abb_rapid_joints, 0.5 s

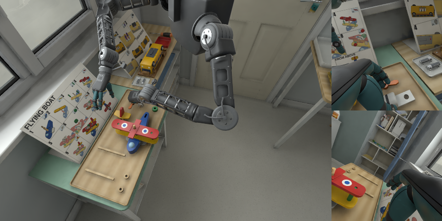R joints 86 21 -104 97 36 -32 65, 547 124 167, 17 28 -94, 68 67 32, 96, tips 15 -12 123, 23 106 124, 6 106 125, -10 41 66. L joints 20 55 -49 124 62 -50 14, 373 99 59, -25 -26 -93, -74 68 1, 47, tips 15 -16 124, 24 -78 126, 6 -77 125, -10 -41 66. Torso joints 267. Base. Camera 500 781 867, -23 -55 -81, -91 42 -3
T_ROB_R: MoveAbsJ [85.5,20.8,-103.8,97.2,36.2,-32.2,65.3], vmax, fine, tool0;
T_ROB_R: g_MoveTo 96.0;
T_ROB_R: Set_thumb [15.0,-12.3,123.0];
T_ROB_R: Set_index [23.2,105.6,124.3];
T_ROB_R: Set_middle [5.9,106.4,125.3];
T_ROB_R: Set_ring [-9.5,40.6,65.8];
T_ROB_L: MoveAbsJ [19.8,55.4,-48.6,123.6,62.3,-49.8,14.4], vmax, fine, tool0;
T_ROB_L: g_MoveTo 46.8;
T_ROB_L: Set_thumb [15.2,-16.0,124.4];
T_ROB_L: Set_index [23.6,-78.2,125.7];
T_ROB_L: Set_middle [6.4,-77.5,125.2];
T_ROB_L: Set_ring [-9.9,-40.6,65.8];
Set_torso [267.1];
Set_base [0.0,0.0,0.0];

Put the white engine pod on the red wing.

T_ROB_R: Set_thumb [14.9,-12.0,123.1];
T_ROB_R: Set_index [22.6,105.7,124.2];
T_ROB_R: Set_middle [5.5,106.3,125.3];
T_ROB_R: Set_ring [-9.5,40.6,65.7];
T_ROB_L: MoveAbsJ [18.9,54.9,-49.2,122.1,62.0,-48.3,13.1], vmax, fine, tool0;
T_ROB_L: Set_thumb [15.3,-15.9,124.4];
T_ROB_L: Set_index [23.5,-78.1,125.7];
T_ROB_L: Set_middle [6.5,-77.6,125.2];
T_ROB_L: Set_ring [-9.9,-40.6,65.9];
Set_base [-0.2,0.1,0.0];
